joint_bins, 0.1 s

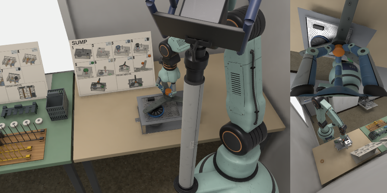R joints -27 8 121 -5 44 137, 332 176 160, -1 0 -100, -28 -96 0, 24, tips 0 -20 146, 17 10 146, -18 10 146. Torso joints 260. Base. Camera -504 406 1066, 67 -10 -74, -17 -99 -2

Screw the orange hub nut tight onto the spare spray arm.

128 128 128 129 127 152 17 128 119 133 139 134 136 118 134 135 128 128 128 128
